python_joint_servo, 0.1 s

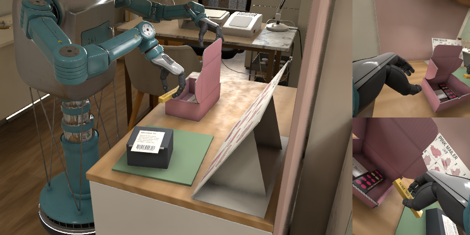R joints 80 38 -77 117 41 -88 75, 514 -127 939, 0 0 -100, 100 0 0, 15, tips 16 29 124, 21 62 124, 4 56 127. L joints 25 62 -14 112 88 -41 33, 517 245 1002, 9 -77 -63, -99 0 -14, 41, tips 15 -19 125, 21 -75 126, 5 -74 125. Torso joints 282. Base. Camera 980 -1252 1486, -33 82 -47, 93 38 1
right.servo_j([1.388, 0.664, -1.346, 2.039, 0.720, -1.531, 1.301])
right.gripper.move(0.015)
right.move_thumb(0.016, 0.029, 0.124)
right.move_index(0.021, 0.062, 0.124)
right.move_middle(0.004, 0.056, 0.127)
left.servo_j([0.433, 1.077, -0.243, 1.956, 1.533, -0.724, 0.584])
left.gripper.move(0.041)
left.move_thumb(0.015, -0.019, 0.125)
left.move_index(0.021, -0.075, 0.126)
left.move_middle(0.005, -0.074, 0.125)
torso.move(0.282)
base.move(0.000, 0.000, 0.000)

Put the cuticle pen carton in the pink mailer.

right.servo_j([1.396, 0.480, -1.370, 1.944, 0.681, -1.605, 1.374])
right.gripper.move(0.001)
right.move_thumb(0.014, 0.040, 0.120)
right.move_index(0.021, 0.061, 0.123)
right.move_middle(0.005, 0.045, 0.122)
left.servo_j([0.434, 1.077, -0.243, 1.955, 1.534, -0.724, 0.583])
left.move_middle(0.005, -0.075, 0.125)
